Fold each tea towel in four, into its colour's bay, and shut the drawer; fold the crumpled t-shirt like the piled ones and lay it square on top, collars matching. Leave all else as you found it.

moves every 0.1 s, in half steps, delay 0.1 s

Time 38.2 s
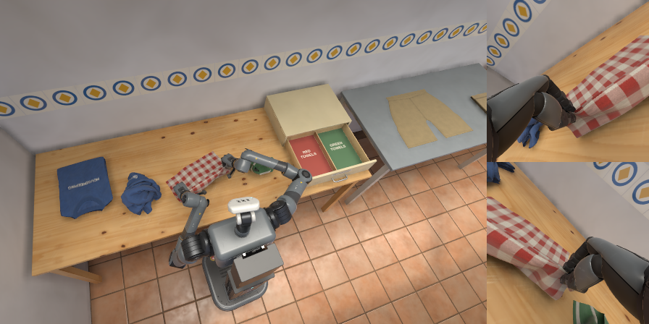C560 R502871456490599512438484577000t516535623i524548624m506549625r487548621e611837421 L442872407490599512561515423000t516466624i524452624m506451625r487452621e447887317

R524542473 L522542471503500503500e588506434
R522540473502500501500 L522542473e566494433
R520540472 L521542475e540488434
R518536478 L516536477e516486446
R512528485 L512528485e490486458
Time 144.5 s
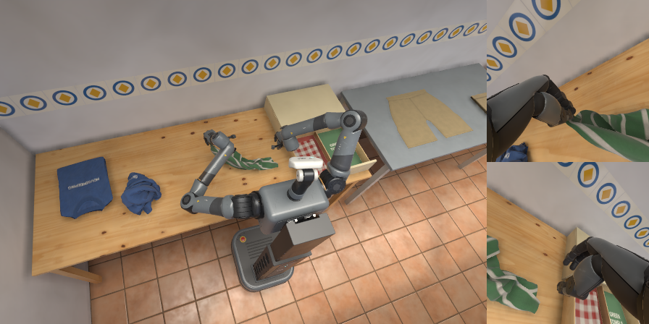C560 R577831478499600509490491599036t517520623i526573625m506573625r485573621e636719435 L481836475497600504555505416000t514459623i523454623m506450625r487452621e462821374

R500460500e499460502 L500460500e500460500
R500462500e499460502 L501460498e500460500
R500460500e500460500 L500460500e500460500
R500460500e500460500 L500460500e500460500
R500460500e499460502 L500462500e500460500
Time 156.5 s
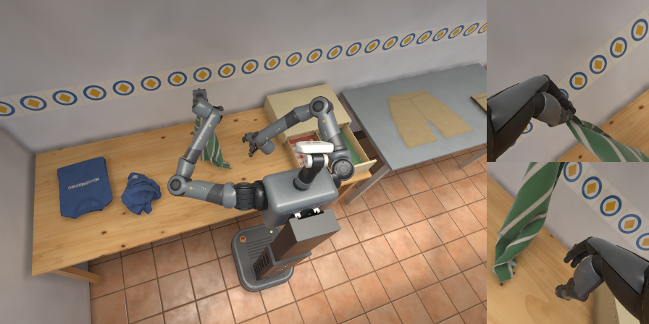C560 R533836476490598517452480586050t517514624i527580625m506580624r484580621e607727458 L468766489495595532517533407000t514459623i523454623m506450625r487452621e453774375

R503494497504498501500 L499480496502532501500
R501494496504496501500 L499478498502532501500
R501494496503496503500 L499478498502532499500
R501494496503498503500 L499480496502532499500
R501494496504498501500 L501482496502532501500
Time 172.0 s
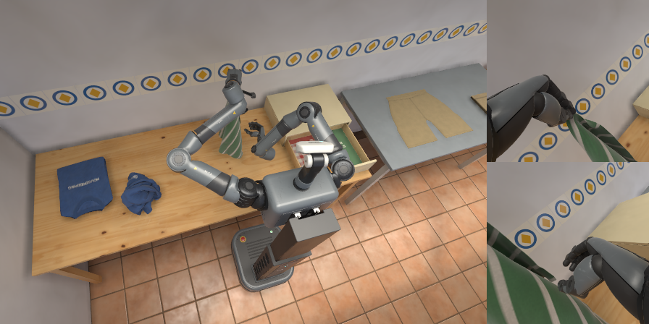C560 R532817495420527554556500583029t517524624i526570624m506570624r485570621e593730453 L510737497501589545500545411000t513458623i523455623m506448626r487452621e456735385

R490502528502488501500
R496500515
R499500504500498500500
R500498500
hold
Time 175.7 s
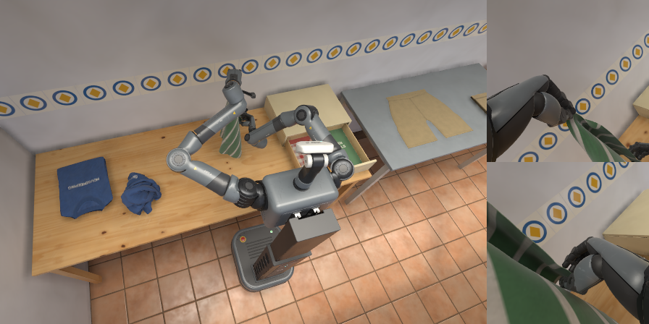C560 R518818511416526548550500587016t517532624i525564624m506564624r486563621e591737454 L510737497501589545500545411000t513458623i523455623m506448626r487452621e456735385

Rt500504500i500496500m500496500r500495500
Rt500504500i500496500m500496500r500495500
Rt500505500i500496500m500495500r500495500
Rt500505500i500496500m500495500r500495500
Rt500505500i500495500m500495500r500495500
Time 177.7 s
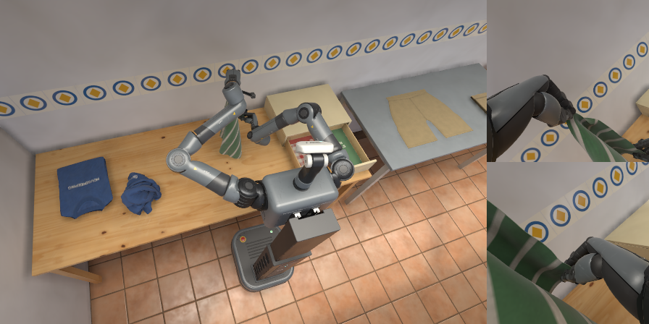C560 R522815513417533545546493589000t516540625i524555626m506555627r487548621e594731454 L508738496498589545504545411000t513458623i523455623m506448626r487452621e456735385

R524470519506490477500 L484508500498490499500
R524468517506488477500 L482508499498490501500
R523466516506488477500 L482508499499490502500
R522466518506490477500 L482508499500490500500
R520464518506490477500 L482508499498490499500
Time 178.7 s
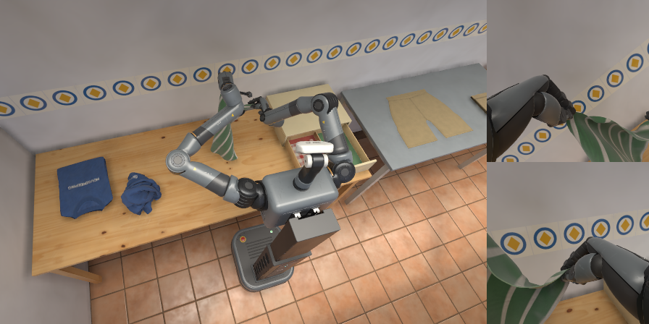C560 R534798522430562536519467593000t516540625i524555626m506555627r487548621e604710448 L497742496490590542520543412000t513458623i523455623m506448626r487452621e455736383

R514456516506490477500e530472489 L478508498498488499500
R512456516506490477500e524472486 L477510500498490499500
R510454517506488477500e517472482 L477510500499490502500
R510456515506488477500e511474480 L480510499499490502500
R509454515506490477500e506474477 L480510499500492500500
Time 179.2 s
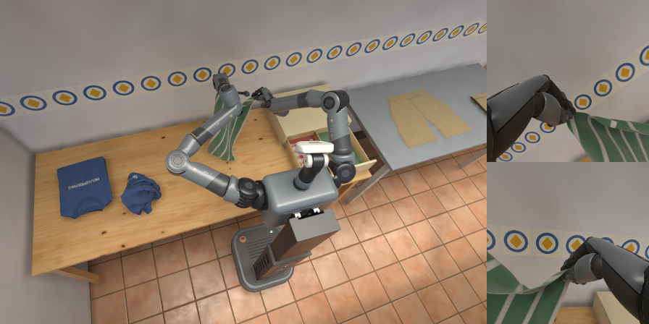C560 R538786527441573533501459591000t516540625i524555626m506555627r487548621e611702444 L491744496486590541529543414000t513457623i523455623m506448626r487452621e455736383

R509452513506490477500e500474475 L480510499500492500500
R507452512508490477500e493474471 L478510498500492500500
R507452512506490477500e489476472 L478510498500492500500
R507456512506490479500e499482481 L482512499500492500500
R504464509505492483500e514490493 L485510500500494500500
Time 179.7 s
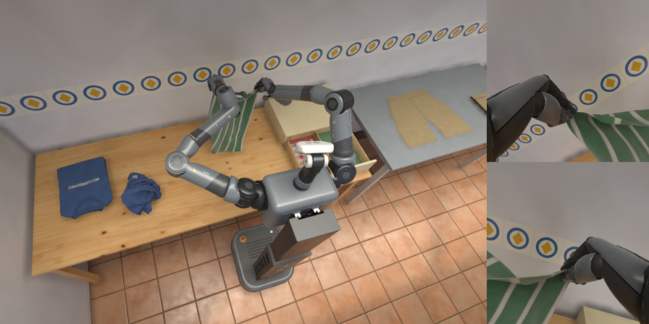C560 R541774530455583533483456588000t516540625i524555626m506555627r487548621e611695438 L485747496483590539535543417000t513457623i523455623m506448626r487452621e454737382

R507472506504494485500e530498506 L487508501500494500500
R505470505504492486500e541502511 L489508501500494500500
R503468505504492486500e544506514 L489508501
R500466506504492486500 L488508499500496500500
R498466506504490485500 L484508498500494500500
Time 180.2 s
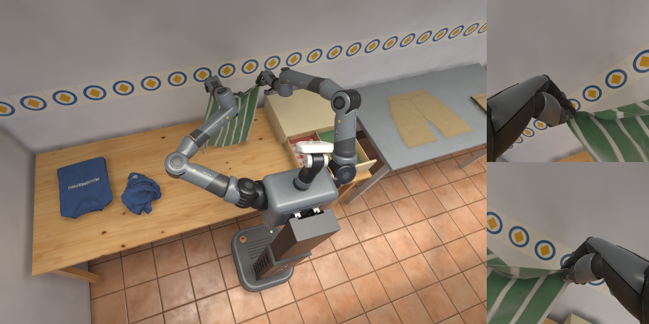C560 R542765533465587534471455585000t516540625i524555626m506555627r487548621e618694438 L482750496481590538540543419000t513457623i523455623m506448626r487452621e454738381

R498458506505488481500 L482510499500492500500
R502454507506488479500 L481512501500492500500
R502458507505490483500e541526523 L484512500500494500500
R503468505504492486500e528524520 L488508499500496500500
R501482502e514514510 L492504498
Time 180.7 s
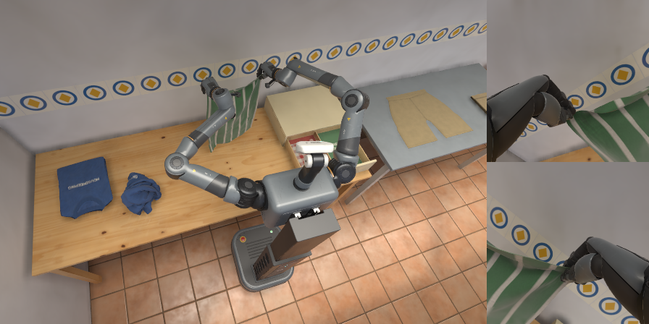C560 R543754535476590536457457580000t517540625i524555626m506555627r487548621e631701445 L477753496479590537545543421000t513457623i523455623m506448626r487452621e453739381

Re503504503
hold
hold
hold
hold
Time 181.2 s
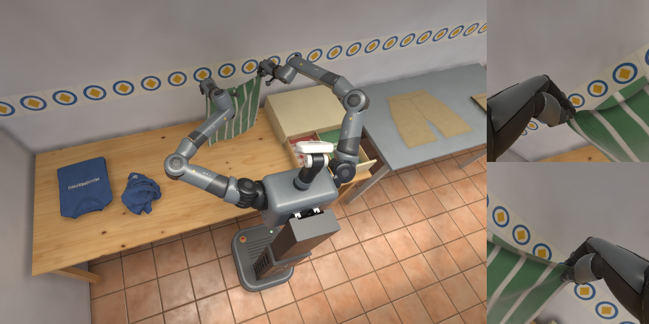C560 R543752535479591536455458579000t517540625i524555626m506555627r487548621e633702446 L476753496479590537545543422000t513457623i523455623m506448626r487452621e453739380

hold
hold
hold
hold
hold
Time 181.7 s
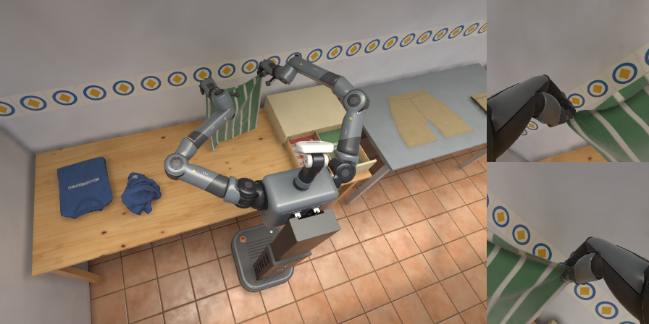C560 R543752535479591536455458579000t517540625i524555626m506555627r487548621e633702446 L476753496479590537545543422000t513457623i523455623m506448626r487452621e453739380

hold
hold
hold
hold
hold
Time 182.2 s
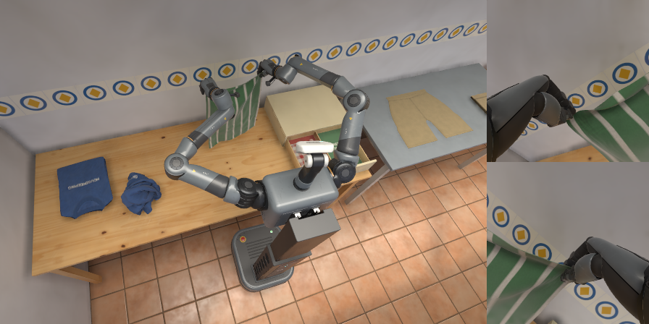C560 R543752535479591536455458579000t517540625i524555626m506555627r487548621e633702446 L476753496479590537545543422000t513457623i523455623m506448626r487452621e453739380

hold
hold
hold
hold
hold
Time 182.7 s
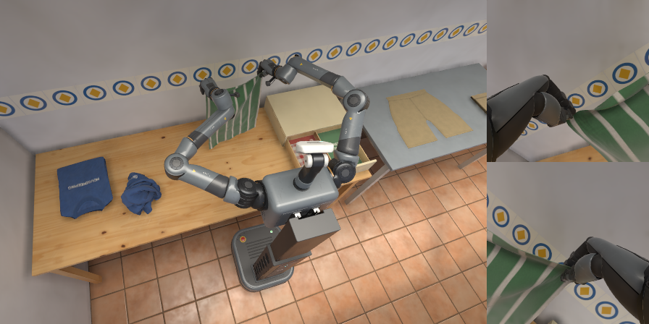C560 R543752535479591536455458579000t517540625i524555626m506555627r487548621e633702446 L476753496479590537545543422000t513457623i523455623m506448626r487452621e453739380

hold
hold
hold
hold
hold
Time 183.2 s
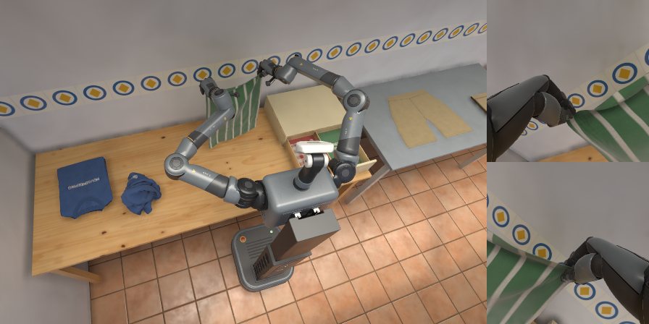C560 R543752535479591536455458579000t517540625i524555626m506555627r487548621e633702446 L476753496479590537545543422000t513457623i523455623m506448626r487452621e453739380

hold
hold
hold
hold
hold
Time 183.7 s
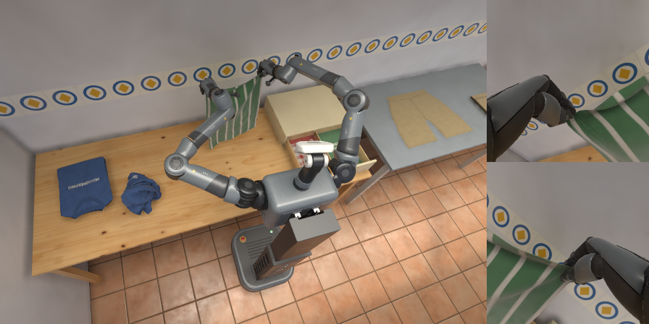C560 R543752535479591536455458579000t517540625i524555626m506555627r487548621e633702446 L476753496479590537545543422000t513457623i523455623m506448626r487452621e453739380

R503512497e505506503 L501512496498498499500
R508526494499500498500e511512507 L502526492
R511542489497500497500e511510507 L506542487496500499500
R514548485497500497500e508504502 L505550483495500497500
R517552482495500497500e510506503 L506552479493500496500
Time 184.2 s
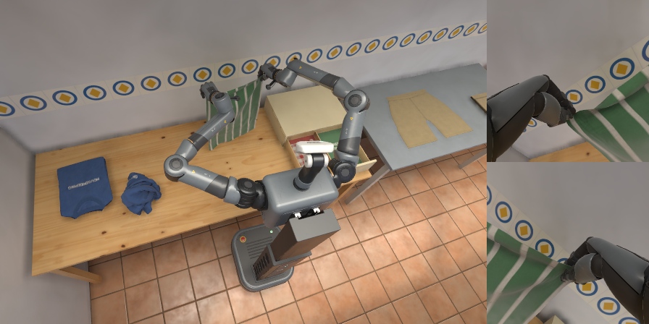C560 R545759533480592535454460579000t516540625i524555626m506555627r487548621e635704447 L477760494479591535546540421000t513457623i523455623m506448626r487452621e453740379

R516548479495500497500e515512506 L506548477493500496500
R516544477493500496500e515510506 L511544474493500496500
R519542476491500495500e512506501 L514544473491500495500
R522542473491500494500e513502499 L514542471489500495500
R521540468491500494500 L517540467489500495500
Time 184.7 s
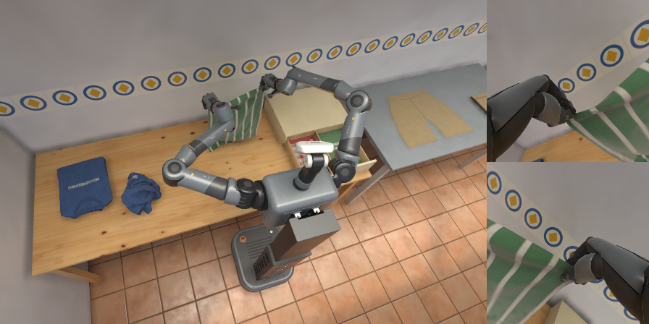C560 R549772528483594529453467582000t516540625i524555626m506555627r487548621e638706448 L479773487483594528547533418000t513457623i523455623m506448626r487452621e451742375

R520538464489500493500 L520538464491500494500
R522536463489500493500e521506499 L520538462491500494500
R523534461491500495500e529512501 L520536462489500495500
R523536459491500495500e525510498 L524536463489500495500
R523536461491500494500 L527536462489500493500
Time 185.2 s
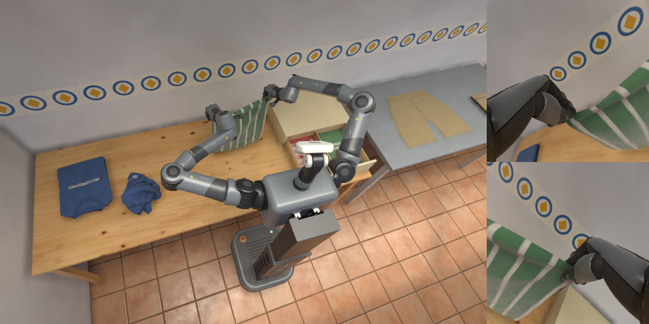C560 R555782517488597521451476584000t516540625i524555626m506555627r487548621e643707447 L485783477488597520549523416000t513457622i523455623m506448626r487452621e451743371

R523534461491500494500 L525536459489500493500
R521534458489500495500 L523536461491500495500
R521536458489500495500 L525536461491500495500e499494489
R523536461489500493500 L524538463489500495500e500496494
R522534463491500494500e515508500 L522536464489500495500e498504491
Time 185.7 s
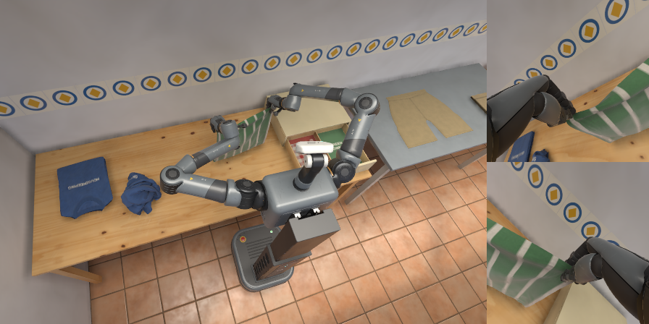C560 R561792506493599512450486586000t516540625i524555626m506555627r487548621e648708446 L492793466493599511550513414000t513457622i523455623m506448626r487452621e450743368

R516530469493500496500e519516505 L518530472493500496500e498516493
R512524478495500497500e515516506 L516524479495500497500e495546497
R511520482495500497500 L512522485495502497500e494580498
R511522482493500496500 L511524482495500497500e500606500
R512528476493500496500 L512528476493500496500e513644497
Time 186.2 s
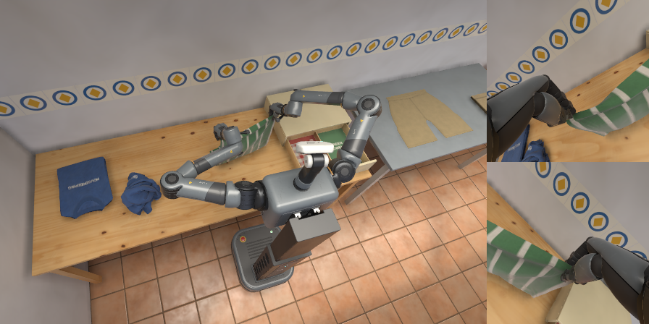C560 R566799499497600506450493586000t516540625i524555626m506555627r487548621e651710447 L496801459497600505549506413000t513457622i523455623m506448626r487452621e449752366

R516534469491500495500 L516536469491500495500e535674495
R522540464491500495500 L518542465491498495500e555678488
R522540464491500495500 L520542464491498495500e572658486
R522540464491500494500 L522542464491500495500e579632482
R521540466491500494500e509518506 L521542466489500495500e580606480
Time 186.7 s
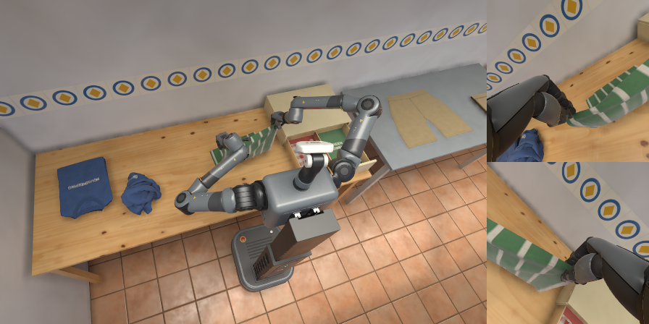C560 R570809491501600498450502587000t516540625i524555626m506555627r487548621e652712447 L501810450502600497550497414000t513457622i523455623m506448626r487452621e460794364

R519540466489500495500e516528510 L521542466488500497500e577584477
R519540466489500495500e512524509 L521542466490500497500e570564471
R521542466491500494500 L521542468491500495500e561550466
R519540466491500494500 L521544466491500495500e554540467
R518540465491500495500 L519544466491500495500e547532465
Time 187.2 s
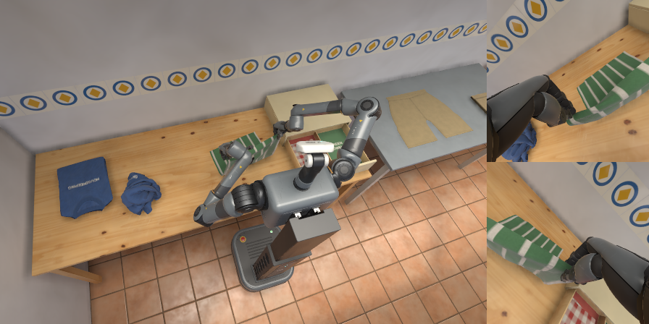C560 R576821481507599489450513586000t516540625i524555626m506555627r487548621e655717449 L506822441506599489550487414000t513457622i523455623m506448626r487452621e480815356

R519540468491500495500 L519540468491500495500e538522465
R515534473493500496500 L517534476491500495500e525514469
R511524480495500497500 L513526483493500496500e514506479
R507514489497500497500 L505514489e506502487
hold
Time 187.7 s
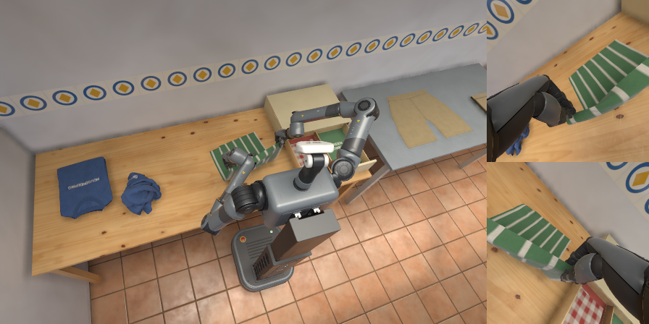C560 R580829474510598483451520585000t516540625i524555626m506555627r487548621e654720451 L511831434510598482549479416000t513456622i523455623m506448626r487452621e488820348

hold
hold
hold
hold
hold
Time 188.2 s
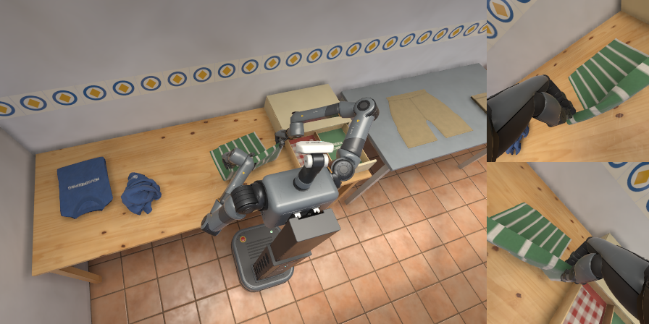C560 R580830474511598482451521585000t516540625i524555626m506555627r487548621e654720451 L511831434510598481549479416000t513456622i523455623m506448627r487452621e489820347

L500500500
hold
R496504507 L496504507
R492510516 L492510516
R485520527501500502500 L486518529
R480526538 L481526539502502501500
R476528543501500502500 L479528542
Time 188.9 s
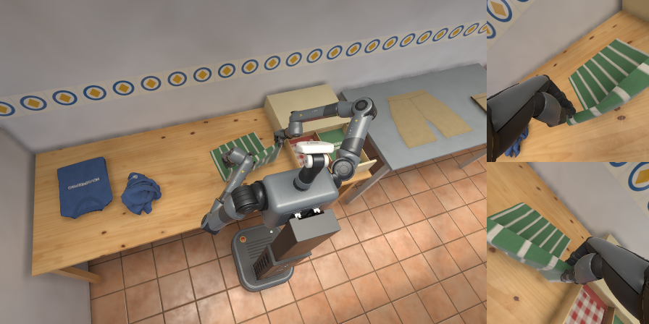C560 R578832477510598483451520585000t516540625i524555626m506556627r487548621e651722453 L509833437510598481549479416000t513456622i523455623m506448627r487452621e488820349

R476528543 L479530542
R479530540502500501500 L481530540
R479532540504500501500 L481530540
R479530540503500503500 L479530540502500499500
R479530540503500503500 L479530540504500501500
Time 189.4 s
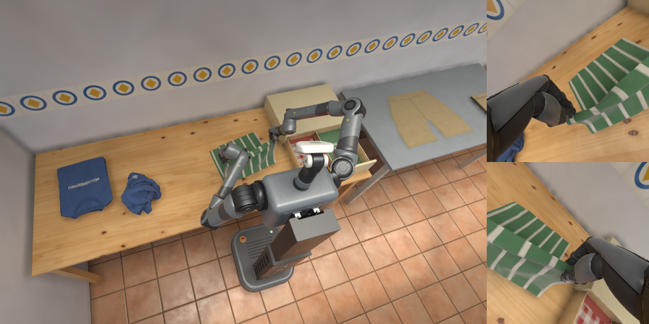C560 R572840489509598484451518585000t516540625i524555626m506556627r487548621e643729459 L504841448510598482549479415000t513456622i523455623m506448627r487452621e487820355

R479532540505502503500 L481532539
R480534538505500503500 L481532539503500503500
R480534538505500503500e470528511 L480534538506500502500
R480534538505500503500 L482534537506500502500
R480536538505500503500 L482534537505500503500
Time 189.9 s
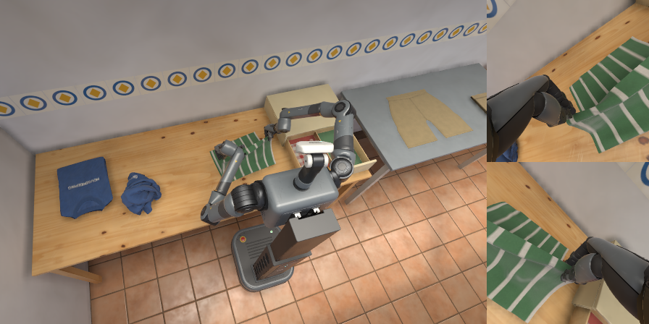C560 R567849499507599488451514586000t516540625i524555626m506556627r487548621e636737462 L498850459509598484549482414000t513456622i523455623m506448626r487452621e487820360

R480536538507500504500 L482534537505500503500
R481536539507500504500 L482536537
R482534537507500504500 L482538537504500501500
R480536536507500504500 L482536537506500502500
R480536536507500506500 L482536535505500503500
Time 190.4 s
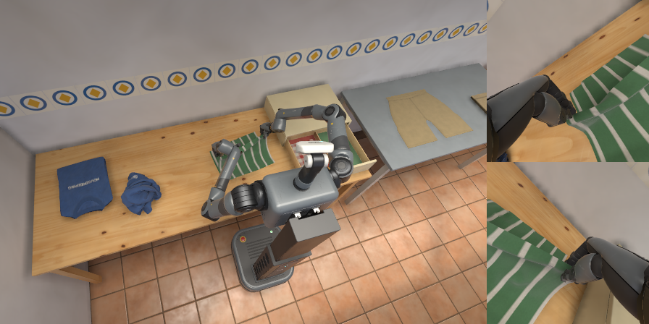C560 R562858510504600493450508586000t516540625i524555626m506556627r487548621e629748464 L493860469507599488549486414000t513456622i523455623m506448626r487452621e488820365

R481538534509500506500 L482536535
R482538535509500505500 L482538535503500503500
R482538535509500505500 L482538535506500502500
R482540537509502505500 L482538535
R480540536507500504500 L482538535504500501500
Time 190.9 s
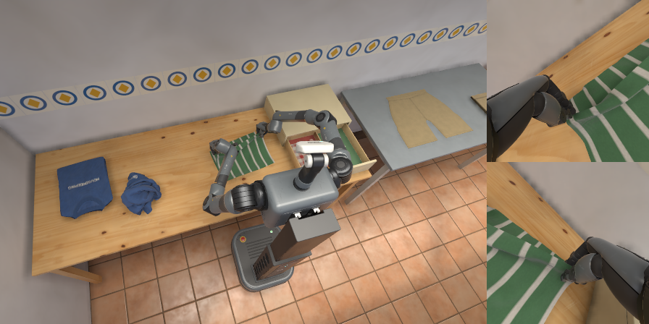C560 R556869520500600500450500587000t516540625i524555626m506556627r487548621e622760464 L488870479505599491549490413000t513457622i523455623m506448626r487452621e489819372

R478540536505500503500 L483540533
R480538536505500503500 L483540533
R478538536505500505500 L483538533
R484534531 L486532527
R489524520503500503500 L490524520
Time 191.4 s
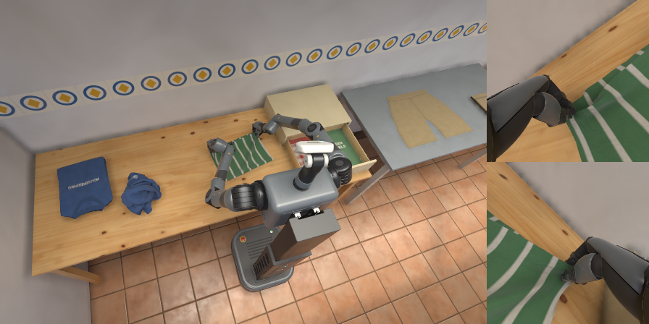C560 R551879529497600505450494586000t516540625i524555626m506556627r487548621e616780458 L484881488505600492549491413000t513457622i523455623m506448626r487452621e492817381

R493514511504500501500e484542473 L494516513
R499506504e495524486 L497506505
Re501508496
R501498502
L500500500
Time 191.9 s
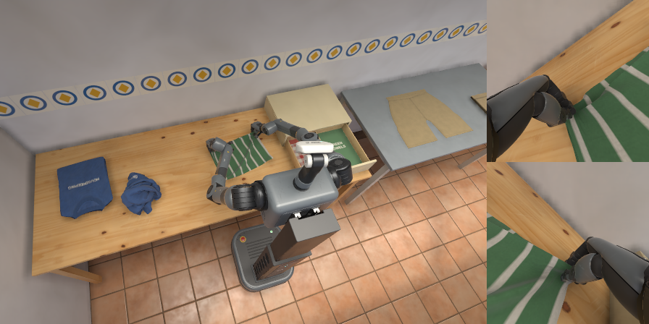C560 R550883532497600506450493586000t516540625i524555626m506556627r487548621e612790452 L482885491505600493549491413000t513457622i523455623m506448626r487452621e493816386

hold
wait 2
Rt506538481i498478489m500486492r500501500 Lt508471485i499515492m500512493r500499500
Rt503519491i499493496m500496495r499508501 Lt506488494i500501498m500501496r499492501
Rt501494498i501510500m500509497r499516501 Lt504510500i502483501m500485500r498479502
Rt500482499i501512499m500510497r498517500 Lt502520502i502479502m500487500r498480500
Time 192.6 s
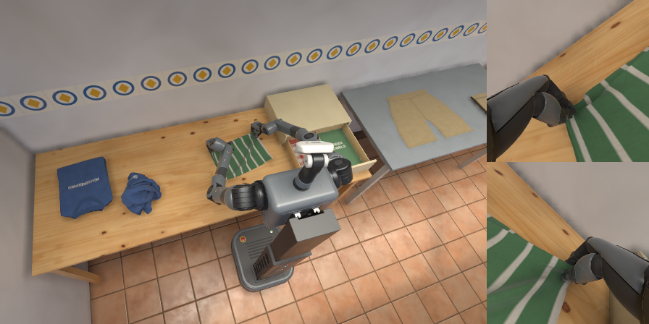C560 R550883532496600506450493587000t516541625i524556626m506557627r487550621e612790452 L482885492504600493549492413000t513456622i523453624m506447626r487451621e493816386

Rt501479499i501515499m500514499 Lt503524502i502483501m500486498r499485500
Rt500485500i501509499m500509500r499508499 Lt501515502i501488501m500492499r499494498
Rt500495500m500504501r499505500 Lt501505500m500496499
hold
Rr500502500
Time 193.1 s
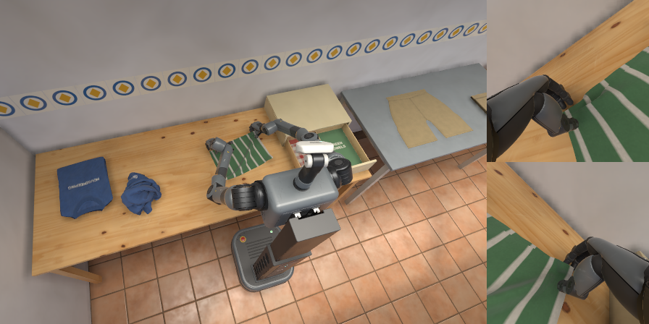C560 R550883532496600506450493587032t517523623i526570624m506571624r486568621e612790452 L482885492504600493549492413031t517478624i526431625m506430625r485430621e493816386

Ri500499500
hold
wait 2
R498486506 L498486499
R497470512 L498470501e485494496
R497452512 L496452501
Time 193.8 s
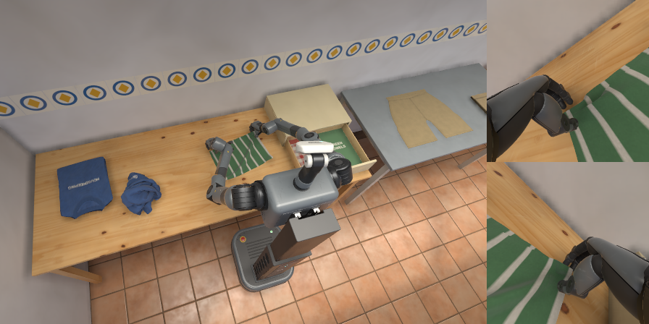C560 R550881533496600506450493587030t517523624i526570624m506570625r485570621e612790453 L482883492504600493549492413030t517477623i526430625m506430625r485430621e493816385

R499442504 L498442501
R505434497 L502436499
R509432490 L509436496
R513434483 L512436493
R515436475e547434519 L515438491
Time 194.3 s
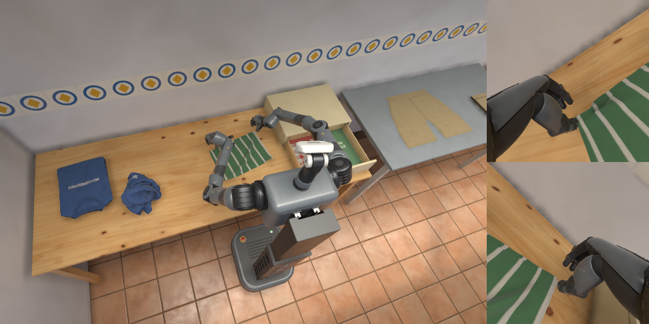C560 R550865533496600507450492586030t517523624i526570624m506570625r485570621e621775461 L482867491504600493549492413030t517477623i526430625m506430625r485430621e488815383

R518444472498502499500e546446512 L517446492
R518452472498506499500 L517454492499504502500
R519460468497510497500 L517458490501508502500
R519464466497514497500 L515460490504512501500
R523466461496518499500 L516464488504512501500
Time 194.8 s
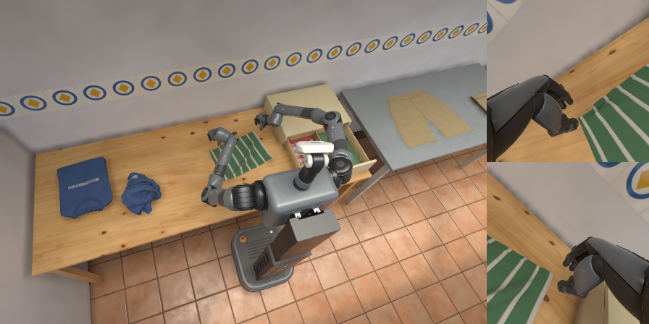C560 R555852525497600506455494589030t517523624i526570624m506570625r485570621e632759464 L487854489503600494546493411030t517477623i526430625m506430625r485430621e486815382

R528466458496518499500 L518466486502512501500
R531470454497516497500 L521466485502514501500
R534472451497516497500 L521468485504514501500
R535476447496518499500 L521474485504512501500
R536478443496518499500 L521476485504512501500
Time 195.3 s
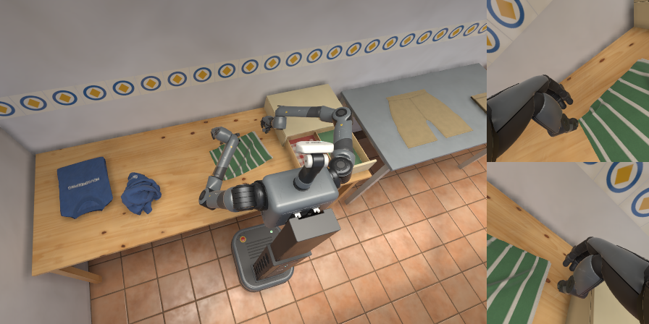C560 R563844513498600503470496595030t517523624i526570624m506570625r485570621e641750463 L492845485501600497534497406030t517477623i526430625m506430625r485430621e484815377

R539484440495516497500 L521478483503514503500e488496484
R541488439495516497500 L520484480501514502500e488496484
R537492446496514499500 L519490484502510501500e493498486
R528496458498510499500 L513494489502506501500
R514500477499506498500 L508498494500504500500
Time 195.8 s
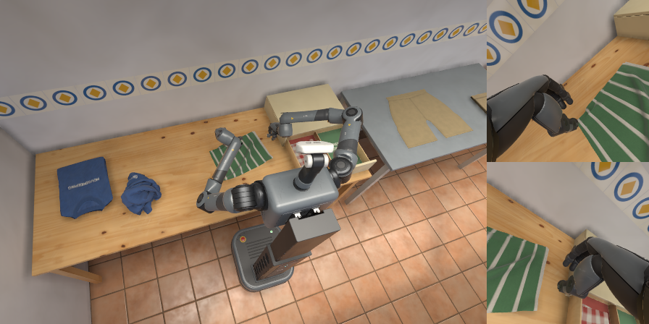C560 R573840498499600501484499599030t517523624i526570624m506570625r485570621e651745460 L497840481500600500524500403030t517477623i526430625m506430625r485430621e482814373

L502500499
hold
R499500502
B500500499
B500500490
